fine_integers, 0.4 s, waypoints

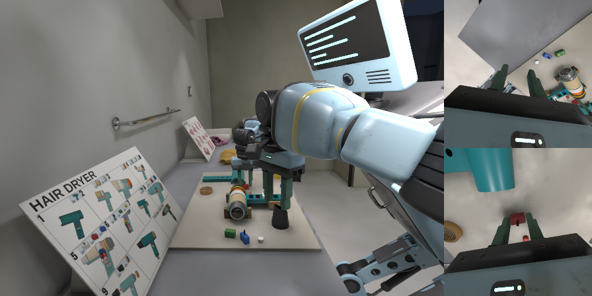R 550 -162 38, 0 1 -100, -96 -29 0, 34. L 427 270 185, 0 -1 -100, 70 -72 0, 41. Base. Camera 441 748 424, 21 -95 -23, -98 -21 -5
54960,-16231,3791,-25135,18735,47,3431,42693,26999,18470,29065,11790,-110,4093,0,0,0

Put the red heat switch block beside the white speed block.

54932,-16070,4592,-25317,18529,110,2460,42683,27001,18465,29064,11789,-112,4093,2,2,4
